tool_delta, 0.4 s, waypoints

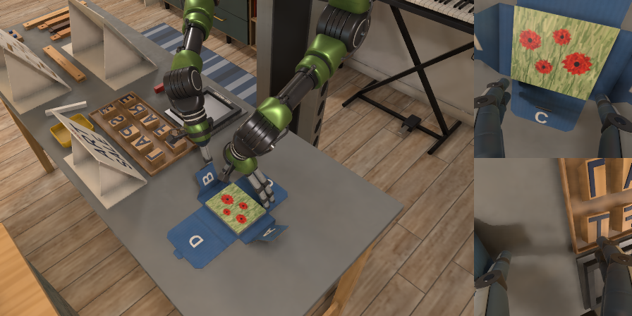R -144 800 750, -14 97 20, -55 -24 80, 126, tips 0 -75 146, 12 74 147, -12 73 147. L -2 818 623, 12 99 -10, -77 16 62, 126, tips 0 76 145, 12 -74 147, -12 -74 147. Base. Camera 845, -3 74 67, 100 3 0

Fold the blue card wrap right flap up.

R496474484500500500500t500500499i500500500m500500500 L500501503503500500500t500501500 B501500501
